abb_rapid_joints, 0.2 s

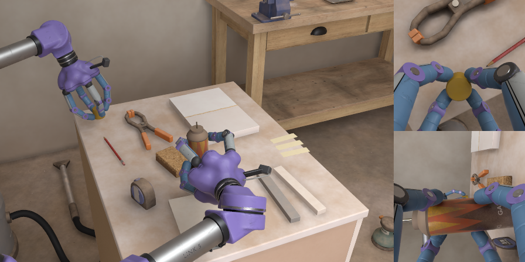R joints 19 39 66 -84 81 -67, 701 -401 987, 59 79 -13, -61 34 -71, 69, tips 0 -45 178, 44 -2 178, -2 43 178, -45 2 178. L joints 60 -7 32 43 -96 108, 820 82 894, 18 -32 -93, -30 -92 26, 31, tips 0 24 179, 26 -1 178, 0 -27 178, -26 0 178. Camera -51 -923 1637, 69 48 -54, 57 -82 -1
T_ROB_R: MoveAbsJ [18.6,38.9,65.9,-84.3,80.7,-66.8], vmax, fine, tool0;
T_ROB_R: g_MoveTo 69.3;
T_ROB_R: Set_thumb [0.0,-45.5,178.2];
T_ROB_R: Set_index [44.0,-1.6,177.8];
T_ROB_R: Set_middle [-2.1,43.4,177.8];
T_ROB_R: Set_ring [-44.8,2.5,178.5];
T_ROB_L: MoveAbsJ [59.8,-7.2,32.4,43.2,-96.2,108.0], vmax, fine, tool0;
T_ROB_L: g_MoveTo 31.3;
T_ROB_L: Set_thumb [0.0,24.2,178.6];
T_ROB_L: Set_index [25.8,-0.6,178.1];
T_ROB_L: Set_middle [0.5,-26.7,178.3];
T_ROB_L: Set_ring [-25.8,0.1,178.1];

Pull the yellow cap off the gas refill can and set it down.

T_ROB_R: MoveAbsJ [16.1,42.7,65.1,-79.2,80.0,-67.6], vmax, fine, tool0;
T_ROB_R: g_MoveTo 54.1;
T_ROB_R: Set_thumb [0.0,-37.5,175.8];
T_ROB_R: Set_index [32.9,8.2,173.9];
T_ROB_R: Set_middle [7.7,32.4,173.8];
T_ROB_R: Set_ring [-31.6,-8.3,173.9];
T_ROB_L: MoveAbsJ [59.7,-6.1,28.9,41.1,-91.3,106.3], vmax, fine, tool0;
T_ROB_L: g_MoveTo 16.4;
T_ROB_L: Set_thumb [0.0,2.1,166.0];
T_ROB_L: Set_index [-4.2,2.4,160.1];
T_ROB_L: Set_middle [-0.5,4.9,159.7];
T_ROB_L: Set_ring [3.2,-1.9,160.1];
